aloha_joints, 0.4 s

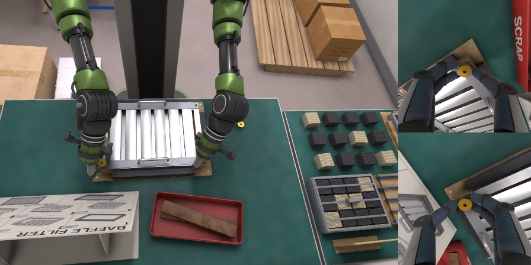R joints -16 -3 81 -30 -49 -131, 475 -151 57, -2 -1 -100, -94 33 2, 23, tips 0 -21 146, 12 19 147, -12 19 147. L joints -3 -4 82 29 -49 132, 472 159 57, -2 0 -100, 79 -61 -1, 26, tips 0 22 145, 12 -20 147, -12 -21 147. Torso joints 829. Base. Camera 787 3 877, -44 16 -88, 9 99 14
[-0.054, -0.069, 1.435, 0.510, -0.847, 2.301, 0.20, 0.000, 0.022, 0.145, 0.012, -0.020, 0.147, -0.012, -0.021, 0.147, -0.278, -0.054, 1.419, -0.517, -0.855, -2.285, 0.18, 0.000, -0.021, 0.146, 0.012, 0.019, 0.147, -0.012, 0.019, 0.147, 0.829, 0.000, 0.000, 0.000]

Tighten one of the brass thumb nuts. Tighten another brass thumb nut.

[-0.078, -0.086, 1.447, 0.421, -0.757, 2.471, 0.11, 0.000, 0.017, 0.145, 0.012, -0.013, 0.147, -0.012, -0.013, 0.147, -0.254, -0.074, 1.434, -0.434, -0.760, -2.449, 0.02, 0.000, -0.017, 0.145, 0.012, 0.013, 0.145, -0.012, 0.013, 0.145, 0.829, 0.000, 0.000, 0.000]
